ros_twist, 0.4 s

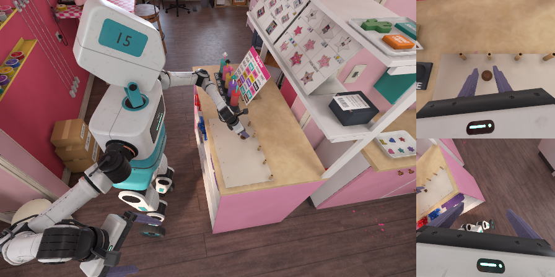R 211 -466 1191, 42 19 -89, -33 -88 -34, 128. L 570 231 914, 52 24 -82, 42 -91 0, 44. Base. Camera 378 -573 1878, -2 61 -80, 100 9 4

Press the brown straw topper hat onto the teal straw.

right_twist: {linear: {x: 0.000, y: 0.000, z: 0.000}, angular: {x: 0.00, y: 0.00, z: 0.00}}
right_gripper: {position: 0.128}
left_twist: {linear: {x: 0.001, y: -0.001, z: -0.049}, angular: {x: 0.00, y: 0.00, z: 0.00}}
left_gripper: {position: 0.044}
cmd_vel: {linear: {x: 0.000, y: 0.000}, angular: {z: 0.000}}
